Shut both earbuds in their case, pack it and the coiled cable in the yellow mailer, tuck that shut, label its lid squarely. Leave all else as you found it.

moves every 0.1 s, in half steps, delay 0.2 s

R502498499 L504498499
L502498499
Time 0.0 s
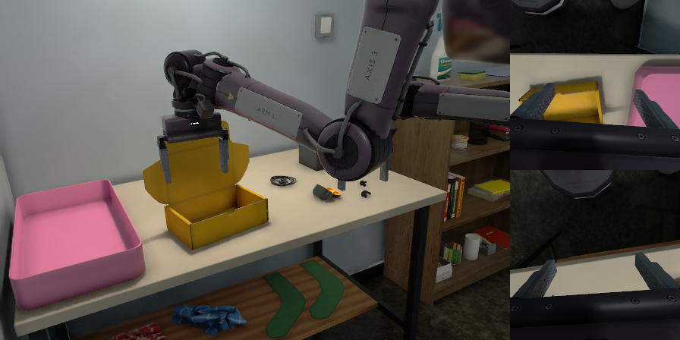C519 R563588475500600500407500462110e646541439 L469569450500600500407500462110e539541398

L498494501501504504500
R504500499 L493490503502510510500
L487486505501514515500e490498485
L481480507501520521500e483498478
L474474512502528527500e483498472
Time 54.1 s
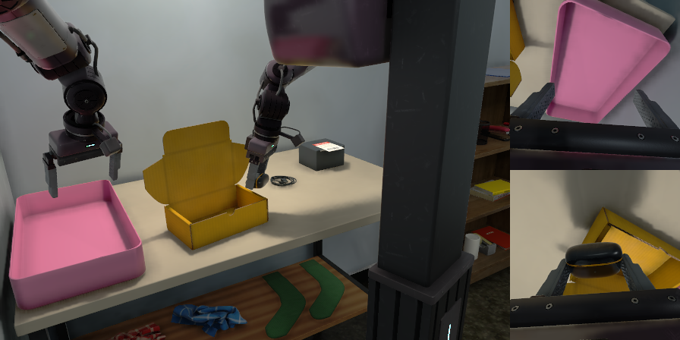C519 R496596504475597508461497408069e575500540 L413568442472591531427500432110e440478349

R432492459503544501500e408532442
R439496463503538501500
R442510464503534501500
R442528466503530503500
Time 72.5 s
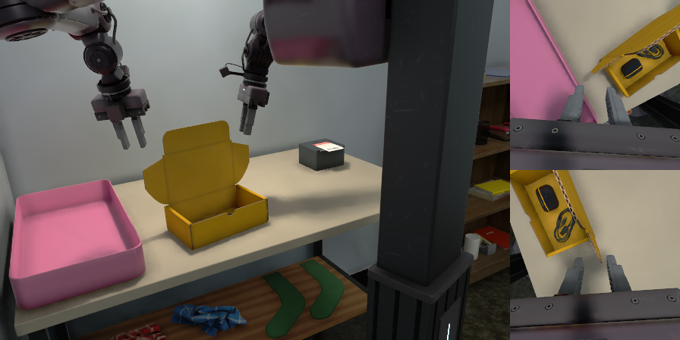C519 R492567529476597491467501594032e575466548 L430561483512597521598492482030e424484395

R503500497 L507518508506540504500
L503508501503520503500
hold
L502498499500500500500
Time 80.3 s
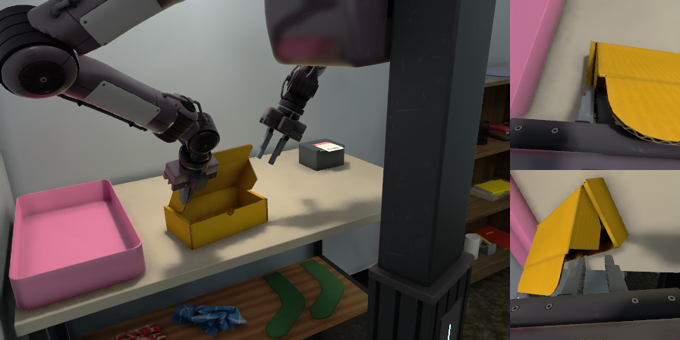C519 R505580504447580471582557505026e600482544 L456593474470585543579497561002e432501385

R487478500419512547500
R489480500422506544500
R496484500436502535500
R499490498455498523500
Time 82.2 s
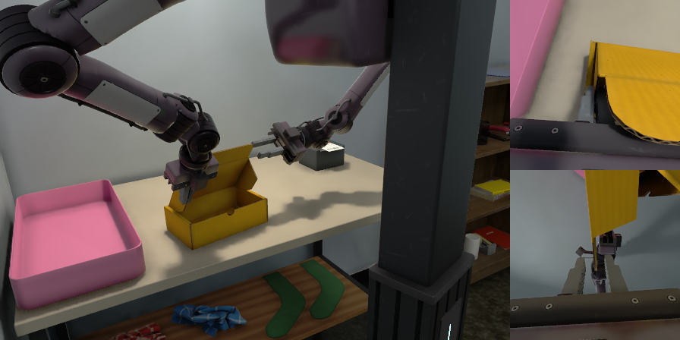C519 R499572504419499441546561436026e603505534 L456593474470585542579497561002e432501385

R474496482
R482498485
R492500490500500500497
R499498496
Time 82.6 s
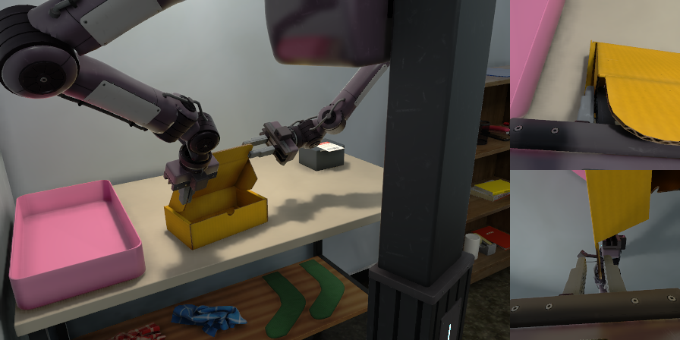C519 R493571500419500441547559435023e600506534 L456593474470585543579497561002e432501385

R501498497500500500497
hold
R502500499500500500497
hold
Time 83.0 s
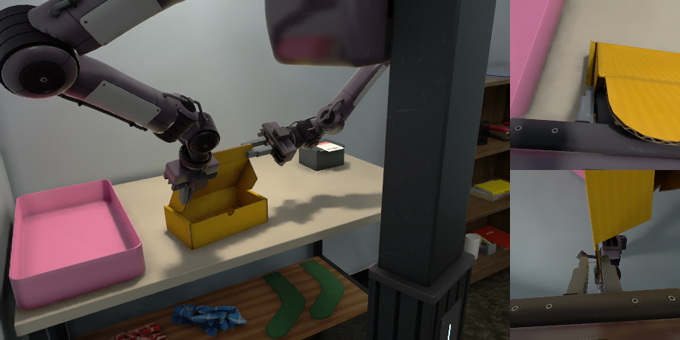C519 R493571500419500441547559435017e599507534 L456593474470585543579497561002e432501385

R500500500500500500497
R499498498
R501498497500500500497
hold
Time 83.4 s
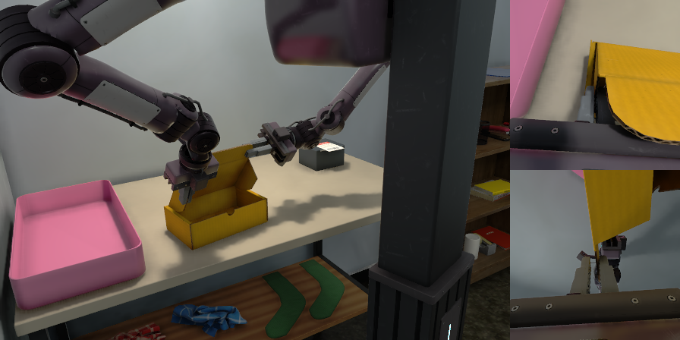C519 R493571500419500441548559434012e599507534 L456593474470585542579497561002e432501385

R502498499501500502497
hold
hold
R499498498 L500504496498502501520
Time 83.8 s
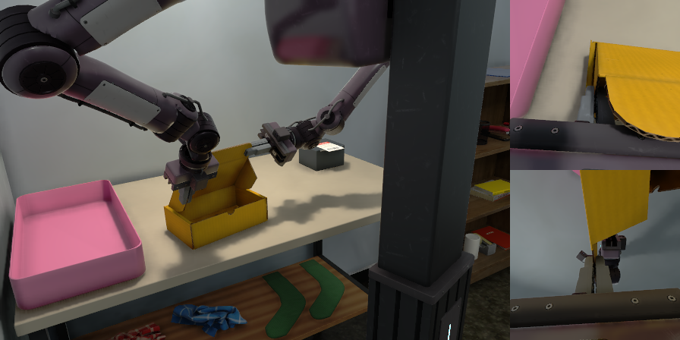C519 R493571500419500441547559435003e599507534 L456593474470586542579497561002e432501385

hold
R501498497500502500500
L502502499499500498500
R501500497 L502500499
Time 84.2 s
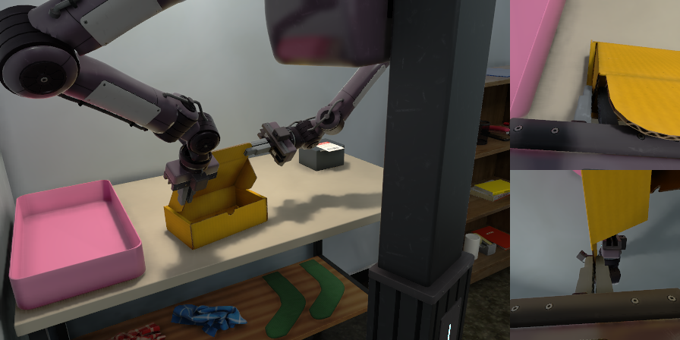C519 R493571500419500441547559435002e599507534 L456593474470586542579498561015e432501385

hold
L503498497
L507486489
L509476479
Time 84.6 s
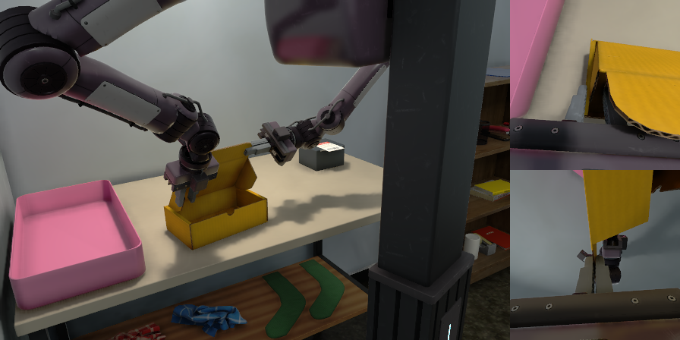C519 R493571500419500442547559435002e600507534 L456594474470586542579498561022e432501385

L505470468
L497468463
L479470465
R503502497 L461472476
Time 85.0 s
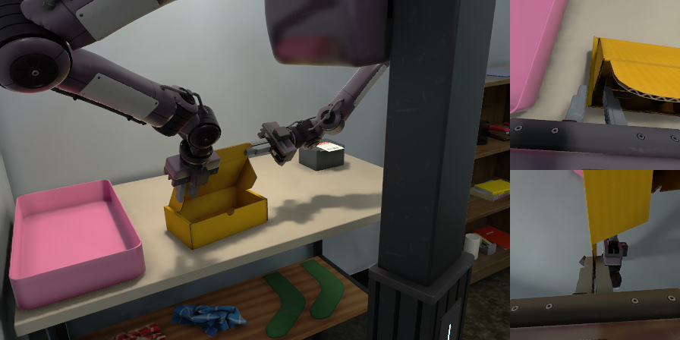C519 R493571500419500442547559434002e600507534 L458588469470586542579498561022e431499381

R507508491508500505500 L457460510
R513516482514500510500 L467454544499502498540
R516524479518500513500 L494472569497516486540
R518526479521500516500 L517500579495530474540
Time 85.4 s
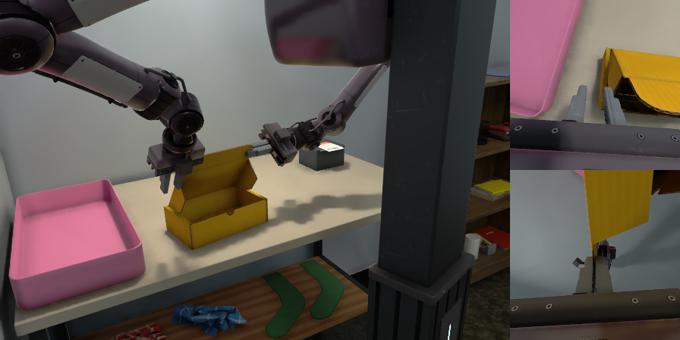C519 R493572498419500442545563437002e600507534 L450580468471586542580497560022e431492374

R518528479523500515500 L533520584492540467540
R516530479521500516500 L542532585493546464540
R515528482520500514500 L547534585499546462540e503520593
R513524484517500511500 L549534584501544461540
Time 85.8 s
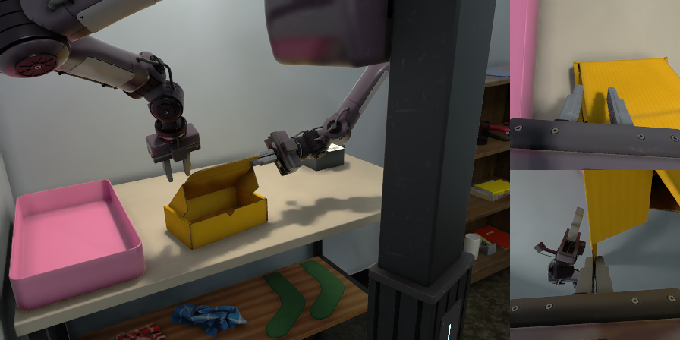C519 R497578494419500442537577448002e599509533 L454582486499591541590483540041e429495387

R509514490508500505500 L546530579503542463529
R505504496503500501500 L542526572505538466500
L530518551505528474500
L518508532504518483500
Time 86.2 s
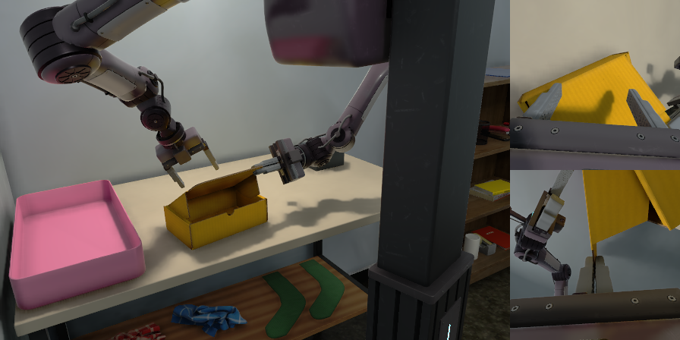C519 R499582492419500442532584456002e598512531 L464589505538585535589456509091e431500408

L509502514502508493500
hold
hold
L499500496
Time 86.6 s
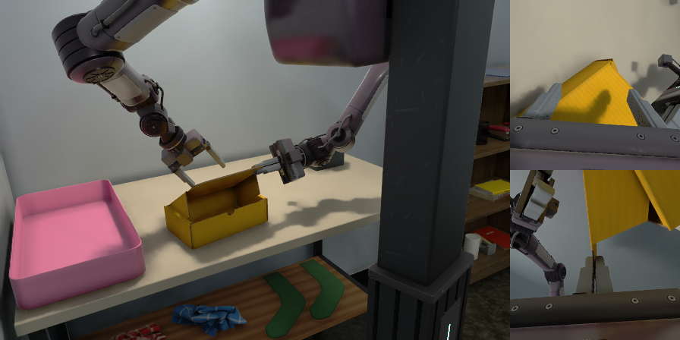C519 R499582492419500442532584456002e598512531 L468591511551580532585447498091e436502421

L501502497
L503516497500502500500
L507532497
L509540497502502499500
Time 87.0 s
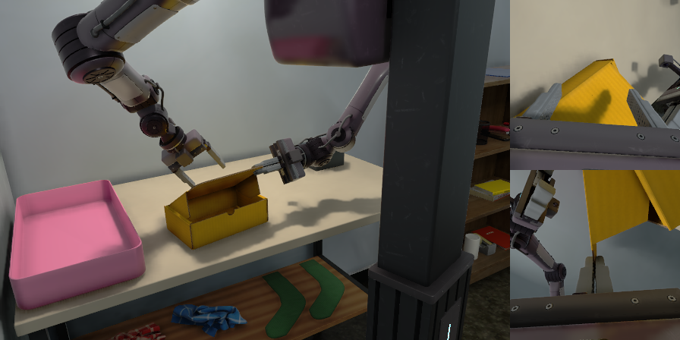C519 R499582492419500442532584456002e598512531 L468592511551580532585447498091e436502421

R501500497503500501500 L511538496
R500504496514500510500 L510530492
R502508495529500521500 L510518488
R502512493547500534500 L505508490
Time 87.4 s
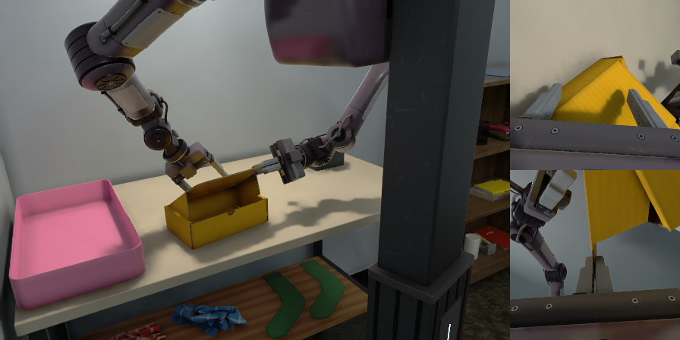C519 R499582492419500442530585458002e598512531 L469600511552580532585447496091e439505424

R502514493561500543500
R500516496567500548500
R497518499568500550500e465512498
R496518501570500551500
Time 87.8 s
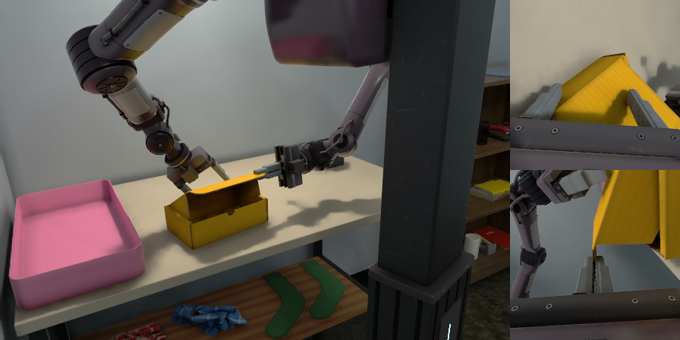C519 R500585490419500442505600493002e595513531 L470602510552579532585447496091e440507423

R493516505570500551500
R492514507570500551500
R493512509567500548500
R494508507552500536500
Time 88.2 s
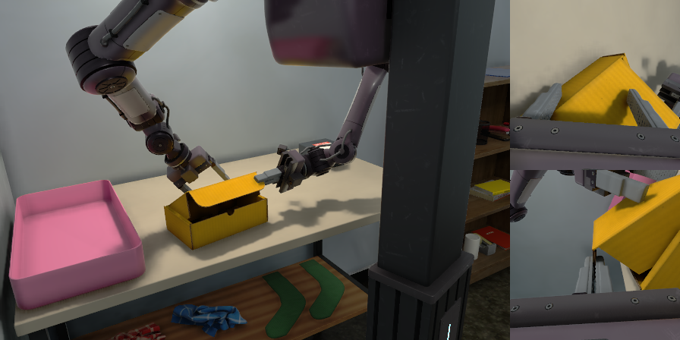C519 R499590491419500441469585543003e589516530 L470602510552579532584446497091e439507423

R495504504532500524500
R498500501507500506500
R502494495482502487500
R505490492461502470500 L502504495
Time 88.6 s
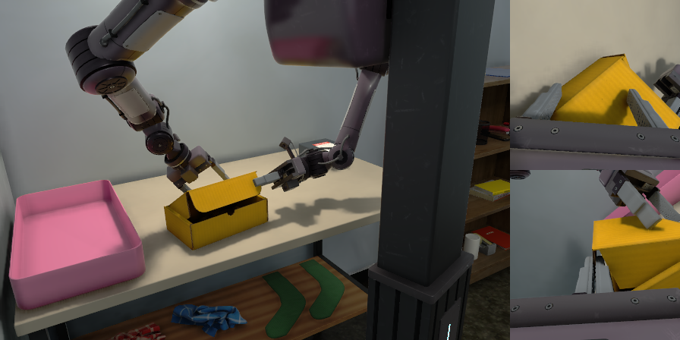C519 R498592493419500441452557566002e584518528 L470602510552579532584446497091e439507423

R507486489444500459500
R505484492439500457500
R504484494442500458500
R503486497456500467500 L502504495
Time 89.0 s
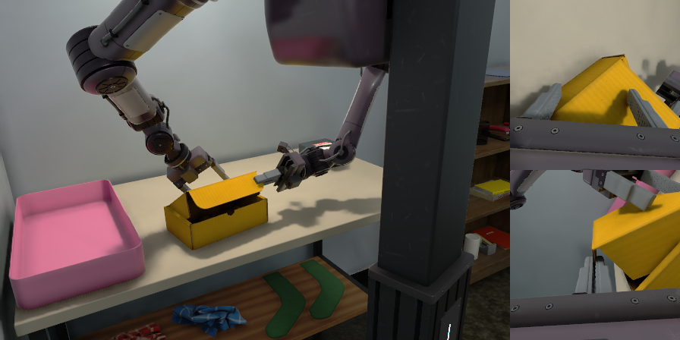C519 R499589491419500441469585542002e588517529 L470602510552579532584446497091e439507423

R503492497471502479524e505494502
R501496497485502488500
hold
hold
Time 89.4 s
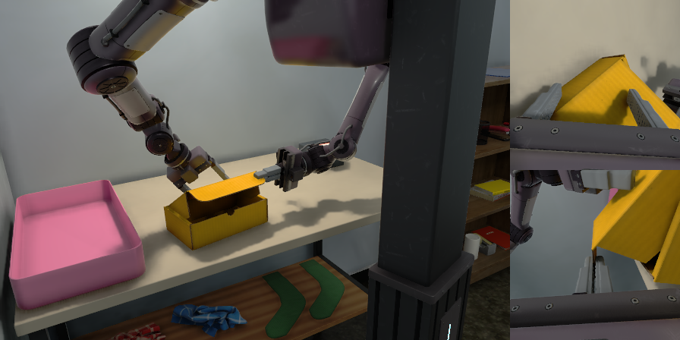C519 R499587490419500441489598515002e591515531 L470602510552579532584446497091e440507423

R502498499500500500500
R501498497
R504500499
R512500504
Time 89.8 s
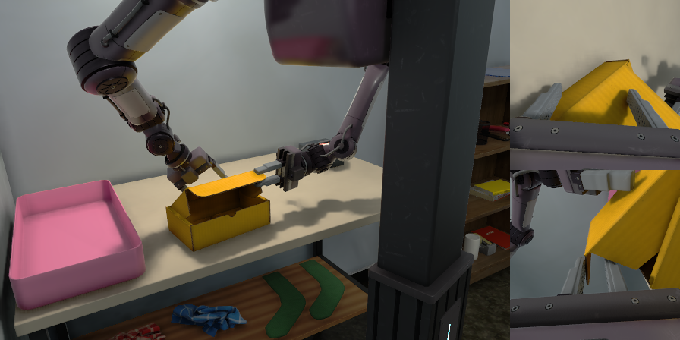C519 R499587491419500441490598514026e591514531 L470603510552580532584447497091e440507423

R522498513499500498500
R530496519
R530492519499502496497
R521474511499512485500
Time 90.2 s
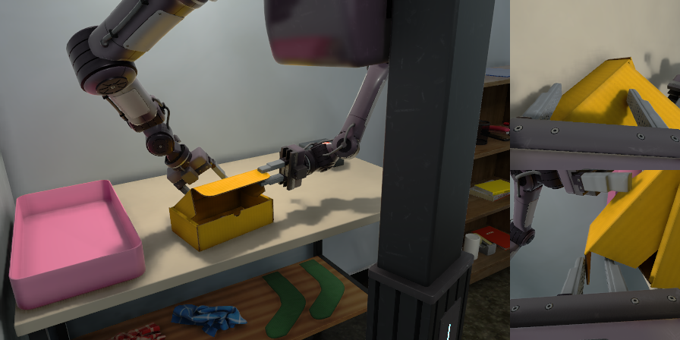C519 R502587493419501441491599514026e593514531 L470603510551580532585447497091e440507423

R509456501499522475500
R494454485502532465500
R479464472502540459497
R462482456501546457500e526490495
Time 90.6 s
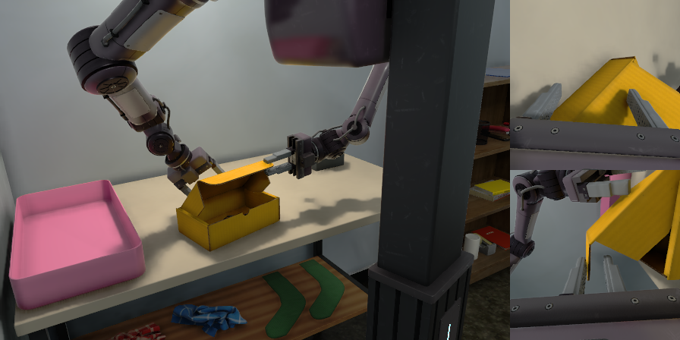C519 R506581495413512452506599513023e600504536 L470603510551580532585447496091e440507423

R448500447500552455497e510538475
R443506444503556456500e491578459
R446506446504560458497e469610435
R450508450504562460500e448628406
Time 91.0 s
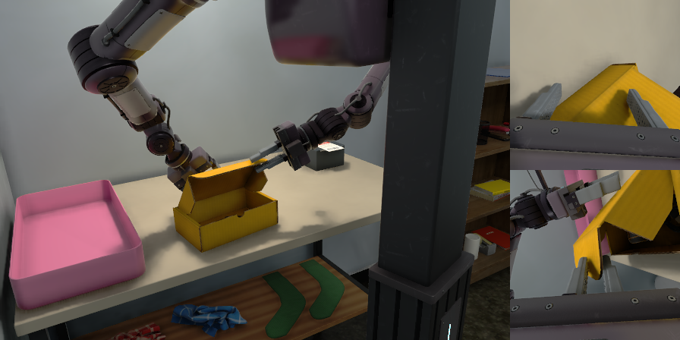C519 R496577486410542485541591504020e607502535 L470603510551580532585447496091e440507423

R461516459504556464500
R474522471504544471497
R488532492503524480500
R498536507
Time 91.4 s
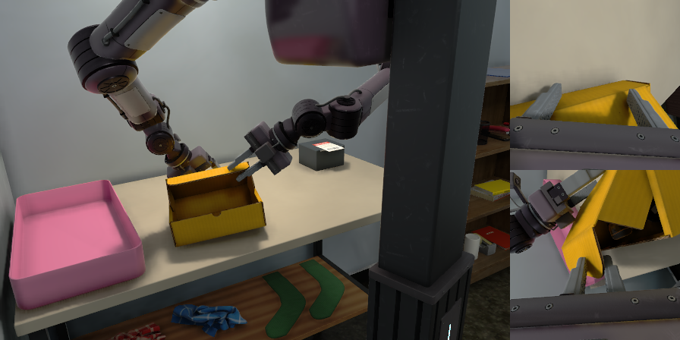C519 R486578474423561519559579484023e596527516 L470602510551580532585447496091e440507424

R504528518502506489506
R503520518502506489506
R500514517501506491506
R497512516501506491500
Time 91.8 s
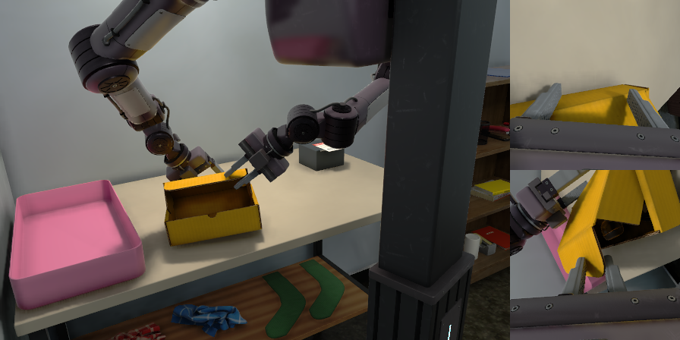C519 R485581472426564523561577481025e591532510 L470602510551580532585448495092e440506424

hold
R499512513501504491506
hold
hold
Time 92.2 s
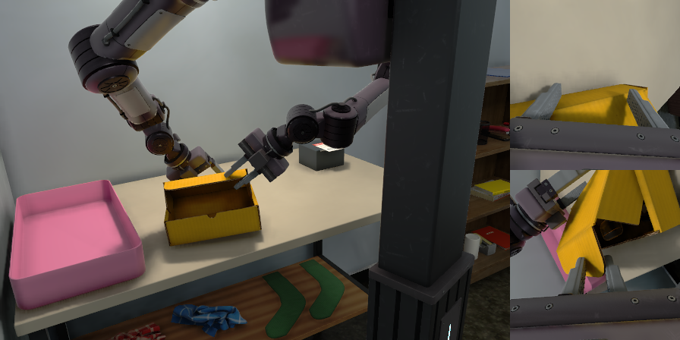C519 R485581472427564524561577481025e591532510 L470602511551580532585447495092e440507424

R500512511506504504500
R501512508511502517500
R503508501512498526500
R503504497511496530500
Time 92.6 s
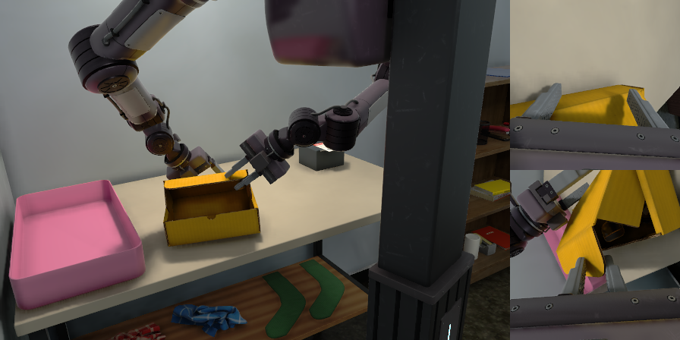C519 R485582473424560525557580482025e591532509 L470603510551580532585447495092e440507424

R507504497512496532506
R508504499513496534506
R508506499513498534500
R508506499512498532500
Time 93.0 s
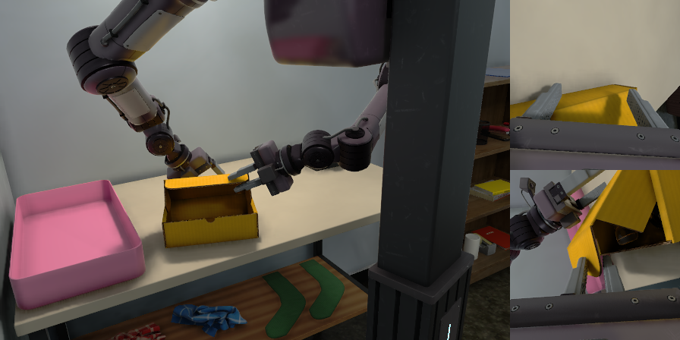C519 R486583473412539528537592490021e593533507 L470603510551580532585447496091e440507424

R506504500508498521500 L500498500
R502502499503500507497
hold
R502500499499500498497
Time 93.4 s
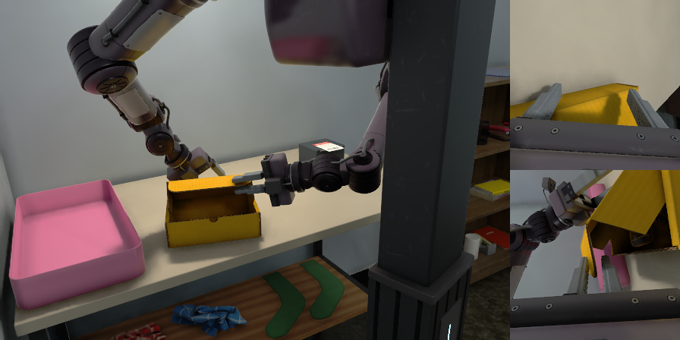C519 R487584473406519528519598498015e592535503 L470603510551580532585447496091e440507424

hold
R503500501502500499497
hold
hold
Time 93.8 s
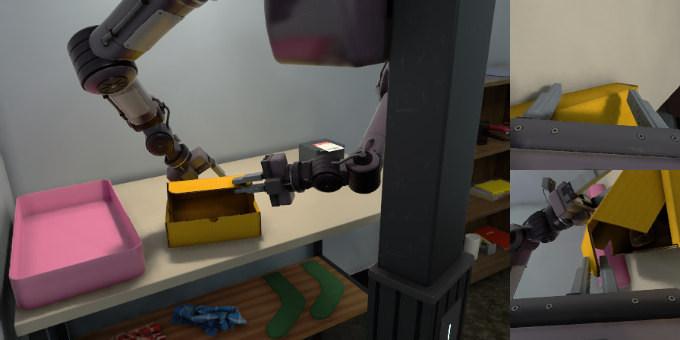C519 R487584473406519529519598497011e592535503 L470603510551580532585447496091e440507424

R501500497503500507497
R501500497506500515500 L500496500
R501502497506500515500e500510477 L497488503
R501502497506500515500e508510469 L494480507
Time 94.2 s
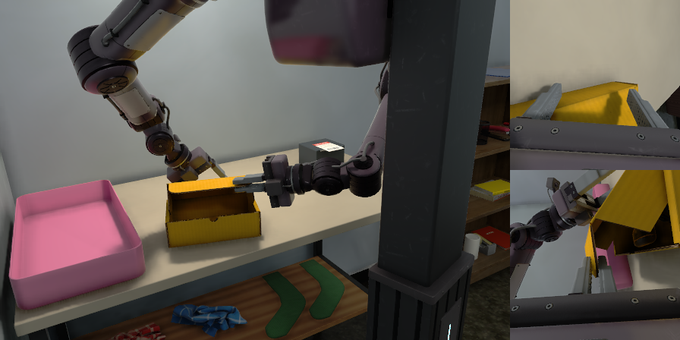C519 R487584473405514529514599500008e592536502 L470603510551580532585447496091e440507424

R503504497506498515497e508510465 L491474510
R506504498506498515500e508508471 L491470510
R512506508505490509500 L494470507
R517504517505482502500 L496474501
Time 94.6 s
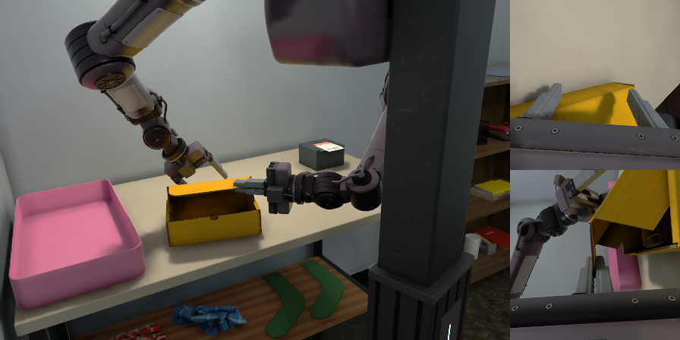C519 R487584472404500528501600504003e593538495 L468598512551580532585447497091e439505424

R520504525506478500500 L498484501
R522506526507476502506
R521506526505474502500
R520504525505474502500
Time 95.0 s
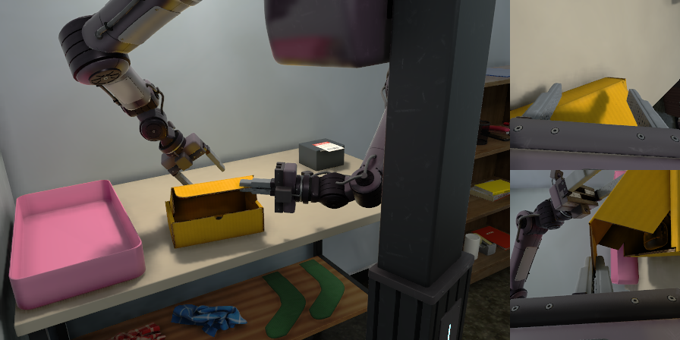C519 R491585476401496515497600509003e595536500 L467594512551580532585447496091e437503424

R518504525507476502500
R518506525505476502500
R515506524505478502500
R514504520505482502500
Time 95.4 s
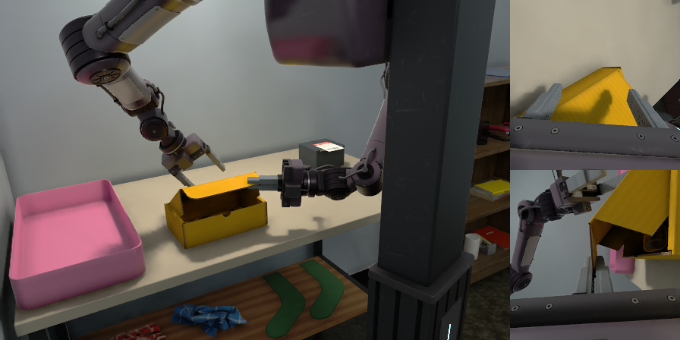C519 R495587482400493495493599513003e598530511 L467594512551580532585447496091e437503424

R508502510503490501500
hold
hold
hold
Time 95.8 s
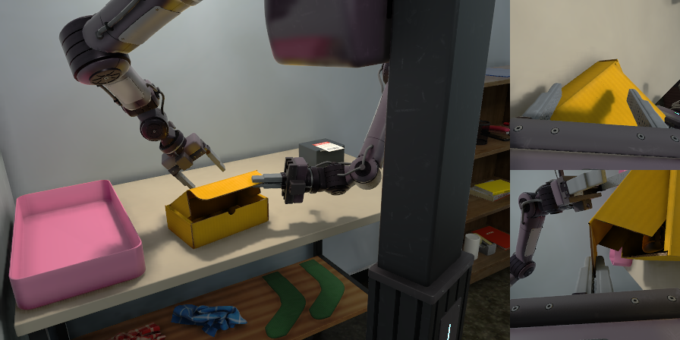C519 R497587486402492484489598514003e598527516 L467594513551580532585447496091e437503424

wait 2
L499498496
hold
L501498497
hold
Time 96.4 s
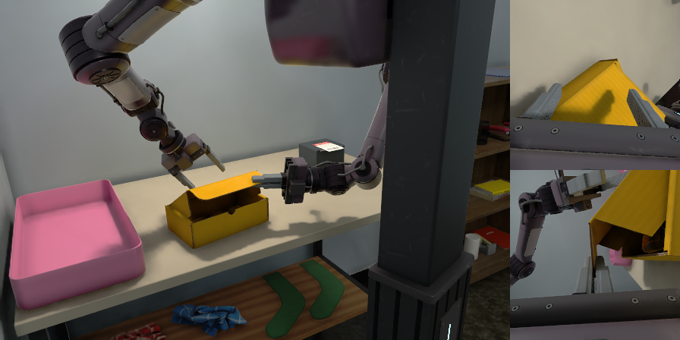C519 R497587486402492484490598514003e598527516 L467594512551580532585447497091e437503424

hold
L507512495
L512524493498500501500
L519530493
L519528493
L514524491
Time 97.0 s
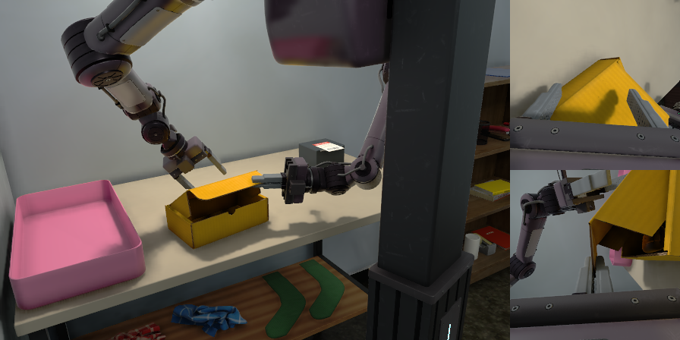C519 R497587486402492484490598514003e598527516 L468597512551580531585447497091e438504424

R502500499500498500529 L509516490
hold
hold
R498498501
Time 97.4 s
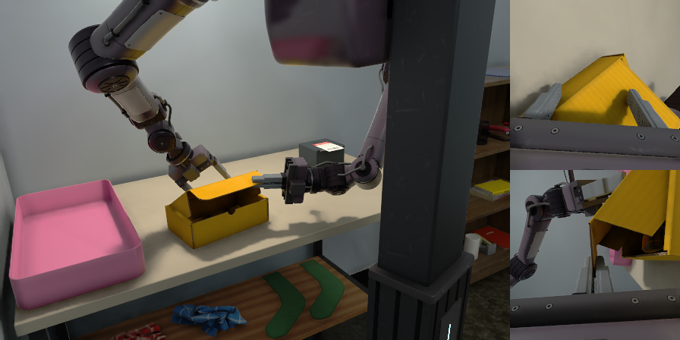C519 R497587486402492483489598514003e598527516 L471602511551580531585447497091e440507424

L502502495501500502500
hold
R503500497
R513500500 L501500497
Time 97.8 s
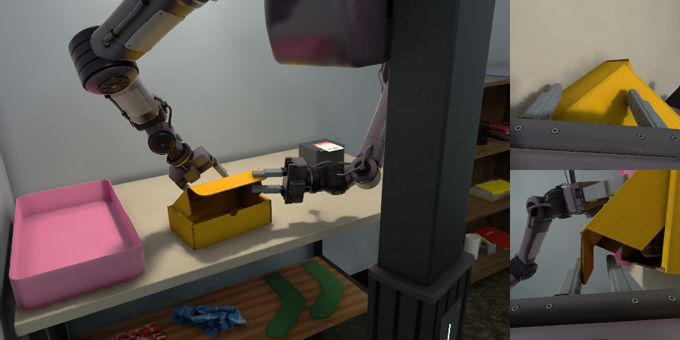C519 R497587486402492483489598514032e598527516 L471602510551580532585447497091e440507424

R527500503
R538502505
R544504505
R546504504
